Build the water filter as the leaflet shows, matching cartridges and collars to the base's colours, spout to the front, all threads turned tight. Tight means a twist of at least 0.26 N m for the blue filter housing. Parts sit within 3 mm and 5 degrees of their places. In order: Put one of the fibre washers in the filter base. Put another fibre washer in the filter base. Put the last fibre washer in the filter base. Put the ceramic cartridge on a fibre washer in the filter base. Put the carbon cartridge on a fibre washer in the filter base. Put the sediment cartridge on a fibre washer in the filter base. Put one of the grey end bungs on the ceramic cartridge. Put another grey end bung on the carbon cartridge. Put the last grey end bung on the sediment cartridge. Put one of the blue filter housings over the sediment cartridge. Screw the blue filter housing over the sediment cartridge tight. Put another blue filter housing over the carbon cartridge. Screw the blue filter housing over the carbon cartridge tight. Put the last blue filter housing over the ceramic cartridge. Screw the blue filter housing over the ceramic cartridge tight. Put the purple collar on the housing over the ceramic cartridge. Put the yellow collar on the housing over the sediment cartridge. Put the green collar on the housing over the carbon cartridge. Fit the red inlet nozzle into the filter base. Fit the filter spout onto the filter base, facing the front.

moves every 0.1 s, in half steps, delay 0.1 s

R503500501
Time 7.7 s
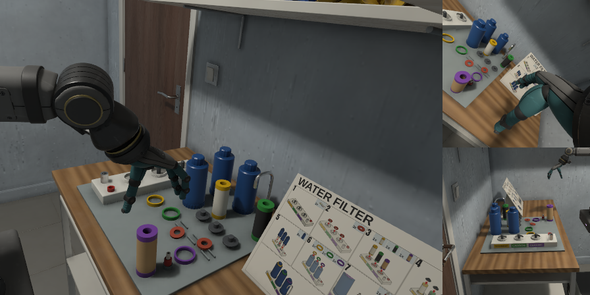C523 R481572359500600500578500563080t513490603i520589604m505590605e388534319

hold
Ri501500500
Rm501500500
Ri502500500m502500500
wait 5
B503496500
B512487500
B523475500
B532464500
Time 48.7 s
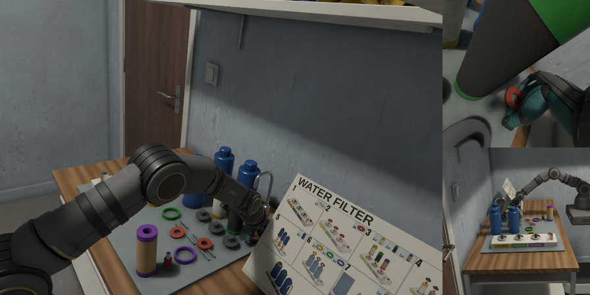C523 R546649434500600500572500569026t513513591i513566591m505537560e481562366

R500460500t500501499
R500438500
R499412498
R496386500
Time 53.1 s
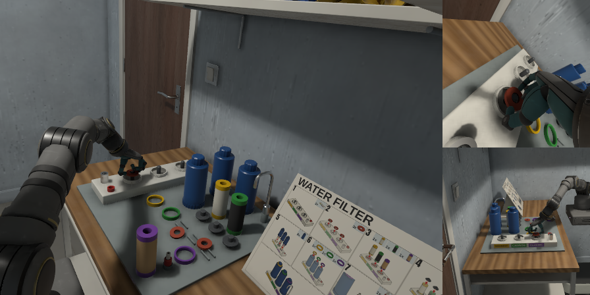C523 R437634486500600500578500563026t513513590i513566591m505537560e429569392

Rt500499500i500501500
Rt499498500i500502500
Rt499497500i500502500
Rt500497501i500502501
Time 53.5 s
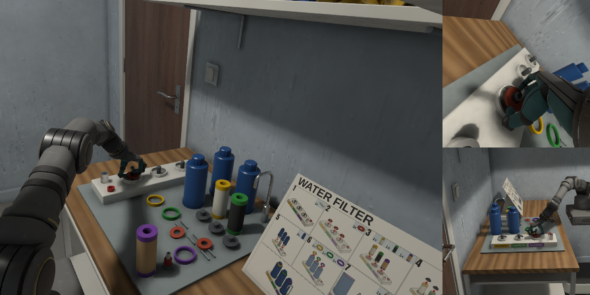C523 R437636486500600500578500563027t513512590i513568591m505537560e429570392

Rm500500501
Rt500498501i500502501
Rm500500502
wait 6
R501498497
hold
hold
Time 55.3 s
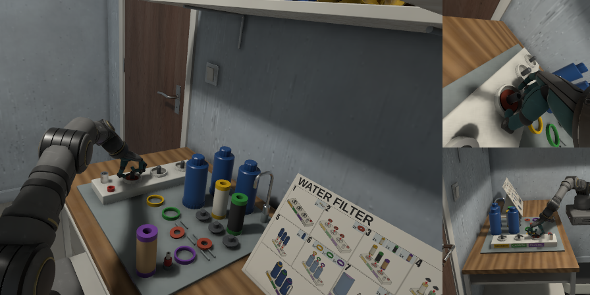C523 R437635486500600500578500563032t513509592i513570592m505537562e429570392

R563472443500516500500
R588482421500522500500
R598488410500524500500
R605490405498524501500
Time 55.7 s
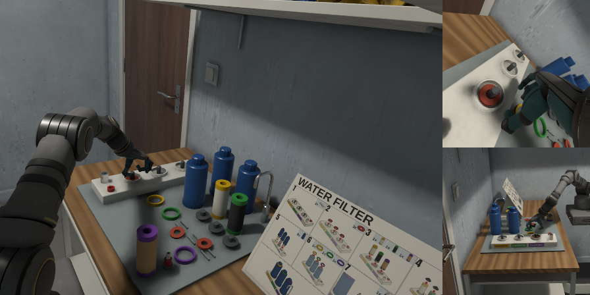C523 R446630478500600500583500556033t513508592i513571593m505537562e432559387

R606492402498522501500
R606492402498518501500
R603494401500514500500
R602502404499506498500e532456447
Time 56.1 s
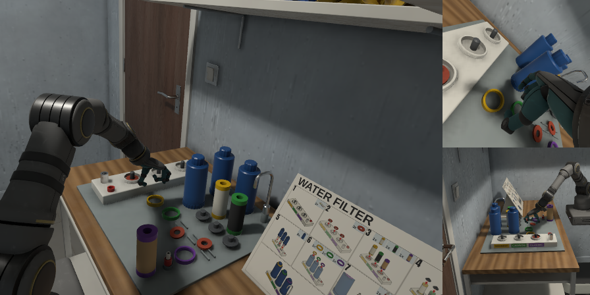C523 R464629462500600500589500545033t513508592i513571593m505537562e437547377

R601512405
R601522405498506501500
R600528403498514501500
R598530404500522500500
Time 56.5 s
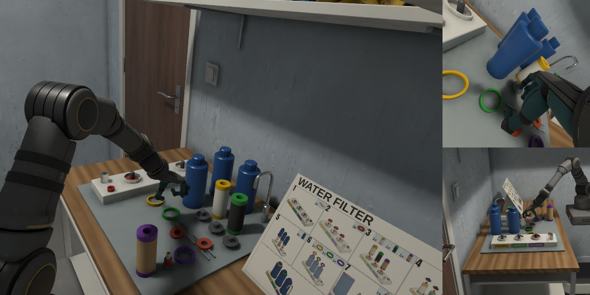C523 R481630445500600500591500542033t513508592i513571593m505537562e442540368

R598530404500524500500
R590530411500524500500
R583528419500522500500
R565524438499518498500
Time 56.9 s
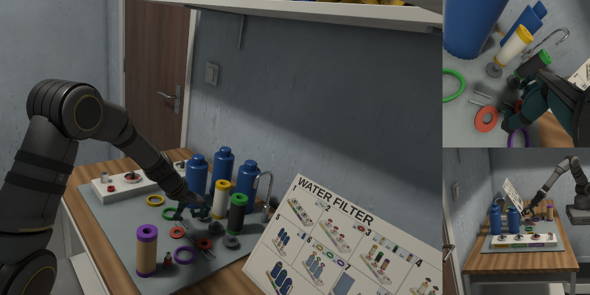C523 R497635429500600500595500530033t513508592i513571593m505537562e445538365

R549520453499514498500
R528514473
R513506486498504501500
hold
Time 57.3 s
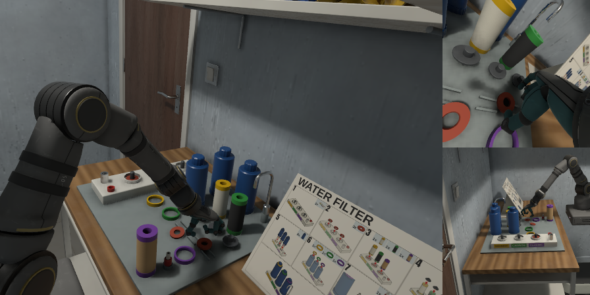C523 R507639420500600500598500521033t513508592i513571593m505537562e447539366

hold
hold
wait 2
R501500502
hold
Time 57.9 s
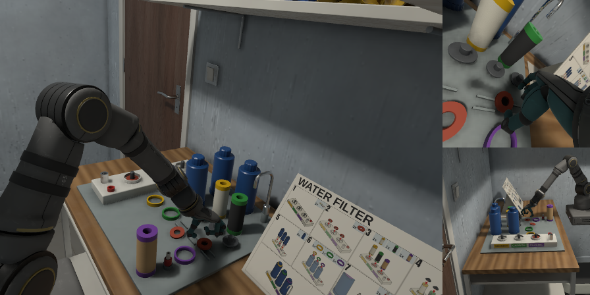C523 R507639419500600499598500520033t513508592i513571593m505537562e447539366

hold
hold
R499512503502498499500
R498526505503496501500
R498536505
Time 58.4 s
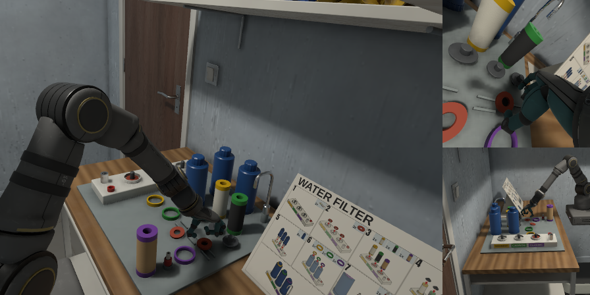C523 R507640420500600500598500521033t513508592i513571593m505537562e447539366

R501536502
R500530500
R502524499
R502514499
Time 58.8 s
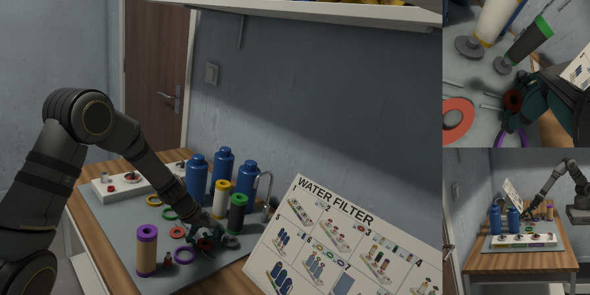C523 R507646421499600500598500522033t513508592i513571593m505537562e447542370

R502506499
hold
Rt500500499i500497498
Ri501492498
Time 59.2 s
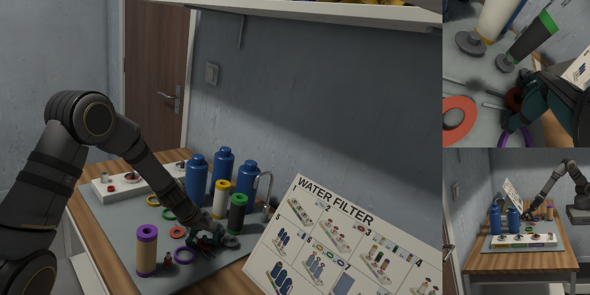C523 R507648421500600500598500522033t513508592i513571593m505537562e447543371

Ri501488499
R502500499t500502499i500498500
Rt500505499m500500499
Rt500505499i499502499m500500498
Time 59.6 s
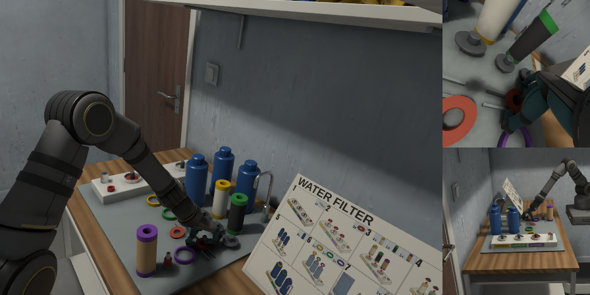C523 R507648421500600500598500522029t513509591i514563592m505537562e447543372

Ri500500499
hold
Rt501503499
hold
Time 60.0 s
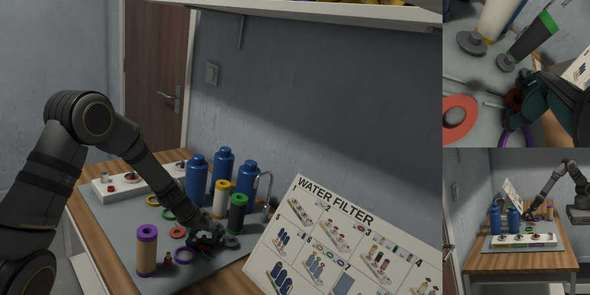C523 R506648420500600500597500522027t513511591i513565591m505537560e447543372

hold
R504492500
R504482500
R504472498500502500500
R507462495500506500500
R509448481500514500500
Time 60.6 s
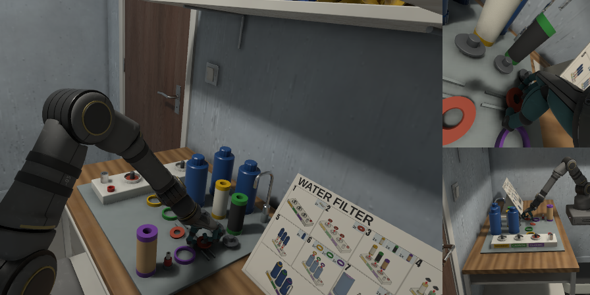C523 R507646420500600500598500522026t513512591i513565591m505537560e447542370

R518428466500524500500
R523418451500530500500
R528418442500534500500
R525432446500528500500
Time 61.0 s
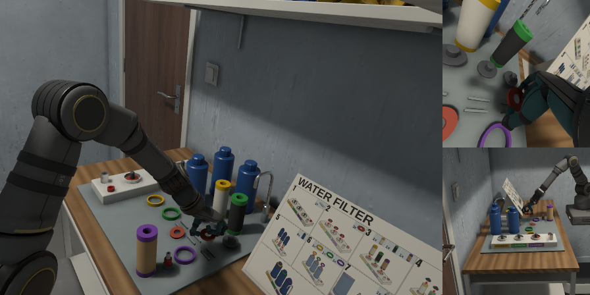C523 R509635416500600501599500511026t513513590i513565591m505537560e447537362

R520448456500522500500
R512470473
hold
hold
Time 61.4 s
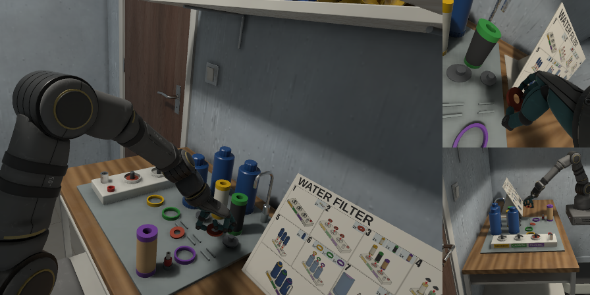C523 R512625408500600501600500497026t513513590i513565591m505537560e446533355

hold
hold
B500502500
B500509500
B500520500
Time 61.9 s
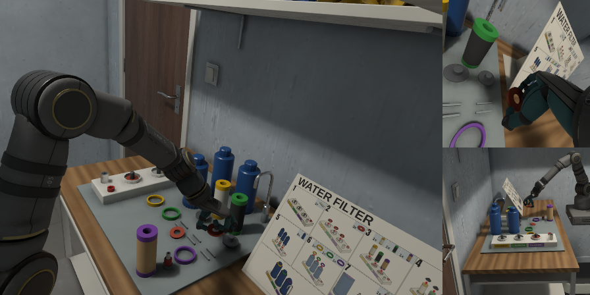C523 R512625408500600501600500496026t513513590i513565591m505537560e446533355

B500531500
B500540501
B500549501
B500557500
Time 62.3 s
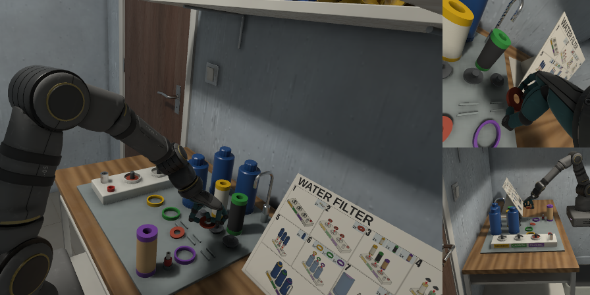C523 R505625416500600501600500496026t513513590i513565591m505537560e439533364

B500563500
B500567501
B500570501
B501572501
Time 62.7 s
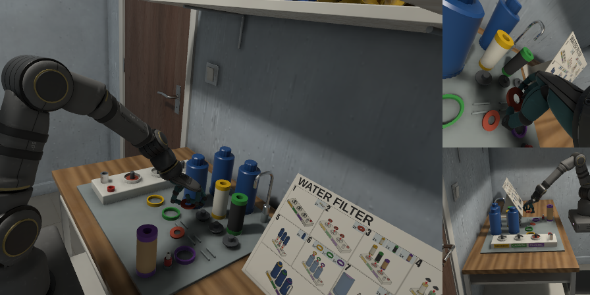C523 R490625436500600501600500496026t513513590i513565591m505537560e423533384

B501572500
B500571500
B500567500
B500562501
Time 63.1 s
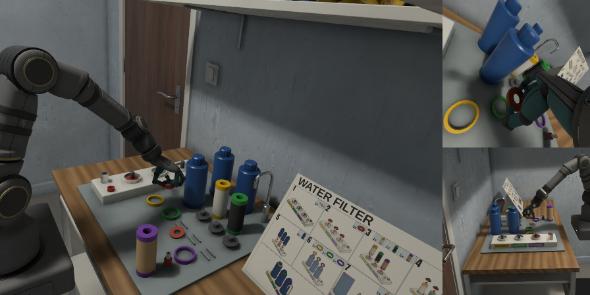C523 R471625460500600501600500497026t513513590i513565591m505537560e405533407

B500555501
B500547501
B500538500
B500529500
